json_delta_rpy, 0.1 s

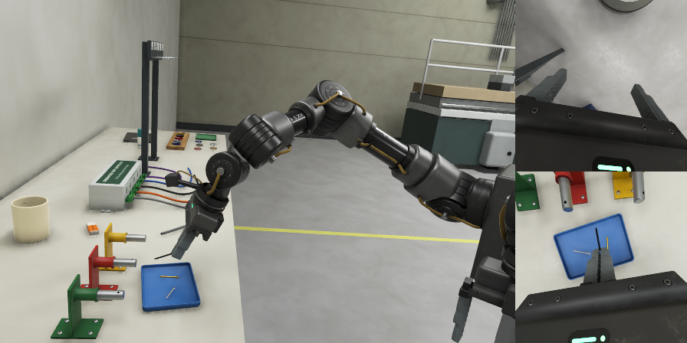R 588 -649 877, 28 -34 -90, -63 -77 9, 2. L 494 -71 917, 0 0 -100, 0 100 0, 110. Camera 1090 -66 1278, -76 -59 -27, -63 77 9

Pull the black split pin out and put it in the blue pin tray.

{"right": {"position": {"x": 0.6, "y": 3.5, "z": -7.0}, "rotation": {"roll": 0.6, "pitch": -0.9, "yaw": -1.7}, "grip": 0.00}}
